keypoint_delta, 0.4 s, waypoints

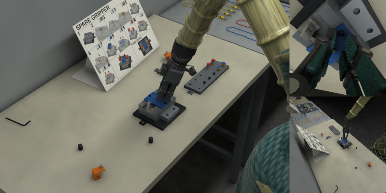R 77 1078 1345, -29 96 2, -6 1 -100, 17. Base. Camera 1164, 0 63 78, 100 0 0

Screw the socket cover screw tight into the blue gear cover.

R494500517492501432550500455 B500500500
